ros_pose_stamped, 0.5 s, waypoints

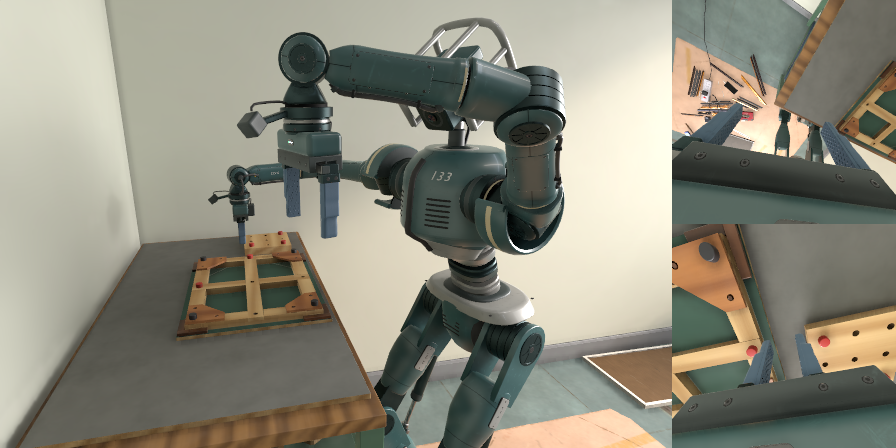R 396 -574 88, 0 0 -100, -26 -97 0, 32. L 511 234 366, 0 0 -100, 0 -100 0, 110. Base. Camera 752 777 529, -44 -85 -28, -88 47 -1
right_pose: {position: {x: 0.3960, y: -0.5744, z: 0.0878}, orientation: {x: -0.991, y: 0.130, z: -0.002, w: 0.000}}
right_gripper: {position: 0.0324}
left_pose: {position: {x: 0.5113, y: 0.2343, z: 0.3663}, orientation: {x: 1.000, y: 0.000, z: 0.001, w: 0.000}}
left_gripper: {position: 0.1100}
base: {forward: 0.0000, left: 0.0000, turn_left: 0.000}

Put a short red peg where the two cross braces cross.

right_pose: {position: {x: 0.3521, y: -0.6256, z: 0.0812}, orientation: {x: -0.991, y: 0.130, z: -0.001, w: -0.001}}
base: {forward: 0.0000, left: -0.0001, turn_left: 0.000}
